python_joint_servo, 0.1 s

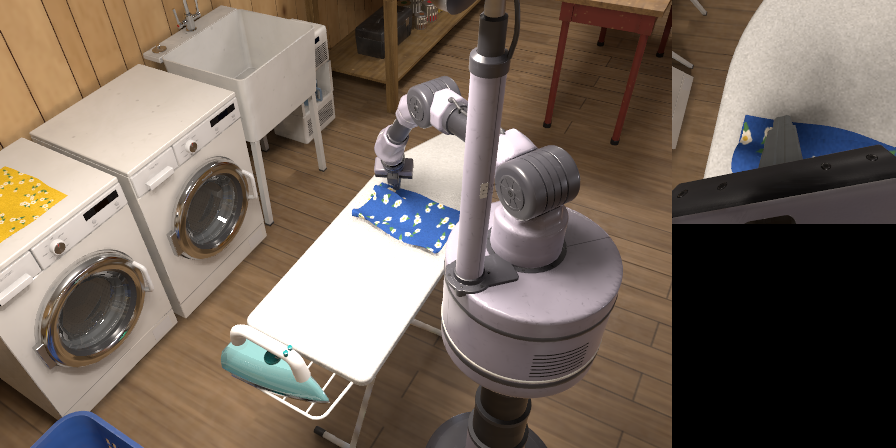R joints -14 85 61 137 -23 -93, 666 91 898, 39 -16 -91, -39 -92 0, 0. Torso joints 385. Camera -761 487 2137, 72 -10 -68, -21 -97 -8
arm.servo_j([-0.246, 1.490, 1.064, 2.388, -0.398, -1.620])
arm.gripper.move(0.000)
torso.move(0.385)

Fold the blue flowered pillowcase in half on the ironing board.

arm.servo_j([-0.246, 1.480, 1.075, 2.383, -0.398, -1.615])
